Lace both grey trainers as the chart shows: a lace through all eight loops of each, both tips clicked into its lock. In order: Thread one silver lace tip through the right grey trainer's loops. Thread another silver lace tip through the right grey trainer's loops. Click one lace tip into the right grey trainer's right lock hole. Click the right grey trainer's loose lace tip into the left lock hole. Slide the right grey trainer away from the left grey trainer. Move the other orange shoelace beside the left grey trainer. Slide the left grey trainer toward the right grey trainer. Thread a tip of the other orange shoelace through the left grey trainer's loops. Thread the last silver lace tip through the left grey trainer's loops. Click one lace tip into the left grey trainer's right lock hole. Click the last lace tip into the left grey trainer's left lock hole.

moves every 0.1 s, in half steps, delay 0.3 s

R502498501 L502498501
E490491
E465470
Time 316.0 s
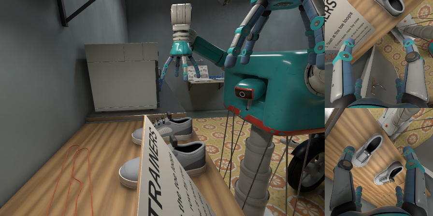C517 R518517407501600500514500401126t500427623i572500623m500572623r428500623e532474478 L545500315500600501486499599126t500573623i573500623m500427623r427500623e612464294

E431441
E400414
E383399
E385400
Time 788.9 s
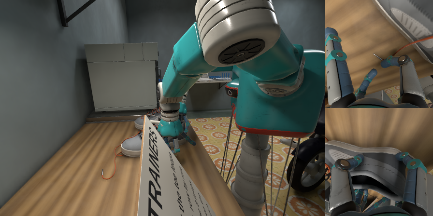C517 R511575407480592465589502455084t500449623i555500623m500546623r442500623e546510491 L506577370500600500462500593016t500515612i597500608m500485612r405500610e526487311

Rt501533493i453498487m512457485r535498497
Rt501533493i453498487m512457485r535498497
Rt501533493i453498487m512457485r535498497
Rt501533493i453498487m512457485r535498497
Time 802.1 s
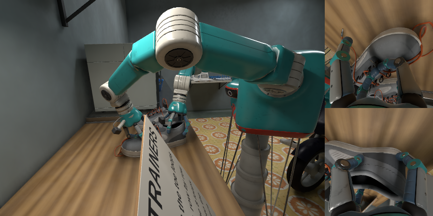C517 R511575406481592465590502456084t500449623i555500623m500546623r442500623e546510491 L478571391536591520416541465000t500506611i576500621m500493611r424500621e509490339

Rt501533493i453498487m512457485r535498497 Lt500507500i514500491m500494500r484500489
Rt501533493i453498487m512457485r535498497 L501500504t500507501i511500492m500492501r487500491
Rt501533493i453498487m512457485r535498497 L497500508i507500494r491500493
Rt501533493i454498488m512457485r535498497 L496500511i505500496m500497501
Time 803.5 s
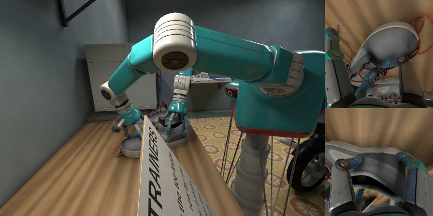C517 R511575406481592465590502456084t500449623i555500623m500546623r442500623e546510491 L477571394536591519416541465013t500513611i596500609m500487611r404500608e508491343

Rt501533493i454498488m512457485r535498497 Lt500495500m500505500
Rt501533493i453498487m512457484r535498497 Lt500495500m500506500
Rt501533493i453498487m512457484r535498497 Lt500495500m500505500
Rt501533493i454498488m512457485r535498497 Lt500494499m500506500
Rt501533493i454498488m512457485r535498497 Lt500493499m500508501
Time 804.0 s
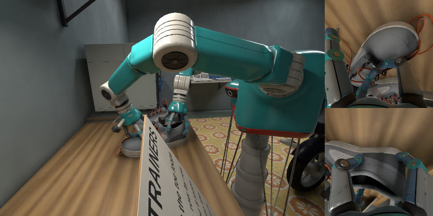C517 R511575406481592465590502456084t500449623i555500623m500546623r442500623e546510491 L477571394536591519416541465001t500507612i596500609m500492612r404500608e508491343

Rt501533493i454498488m512457485r535498497 Lt500492493i499500501m500512491r501500502
Rt501533493i454498488m512456485r535498497 Lt500484485i496500503m500522479r503500503
Rt501533493i453498488m512456485r535498497 Lt500478477i495500504m500529466r505500504
Rt501533493i453498487m512457484r535498497 L501498496t500482482i495500504m500525474r507500506
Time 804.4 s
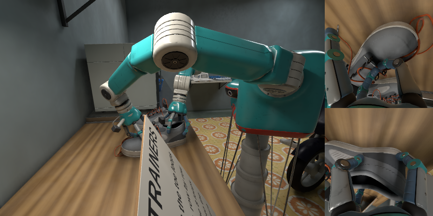C517 R511575406481592465590502456084t500449623i555500623m500546623r442500623e546510491 L477571394536591519416541465000t500506615i596500609m500493615r404500608e508491343

Rt501533493i454498488m512456485r535498497 L503496492t500486488i495500504m500520482r507500505
Rt501533493i454498488m512456485r535498497 L504496489t500490492i495500504m500515489r506500504
Ri454498488m512456485r535498497 L507496488t500489491i494500504m500517487
Ri454498488m512456485r535498497 L507498486t500487488i494500504m500520483r504500503
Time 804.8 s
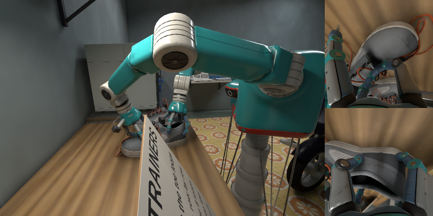C517 R511575406481592465590502456084t500449623i555500623m500546623r442500623e546510491 L477571394536591519416541465000t500502611i590500613m500497611r412500615e508491343

Ri454498488m512456485r535498497 L508498484t500485485i494500503m500522479r504500502
Ri454498488m512456485r536498497 L506498483t500483483i494500503m500524476r503500501
Ri454498488m512456485r536498497 Lt500482481i494500503m500526472r501500500
Ri454499488m512456485r536498497 Lt500481480i495500503m500527471r503500501
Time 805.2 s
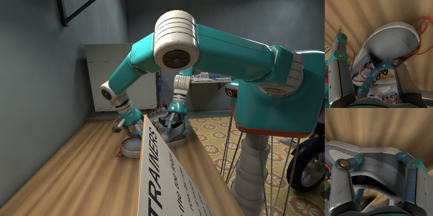C517 R511575406481592465591503458083t500449623i555500623m500546623r442500623e546510491 L478571393536591519416541465000t500503613i583500618m500496612r417500619e509490341

Ri454499488m512456485r536498497 Li496500502r505500502
Ri454499488m512456485r536498497 Li497500502
Ri454499488m512456485r536498497 Li498500501r503500502
Ri454499488m512456485r536498497 Lr502500501
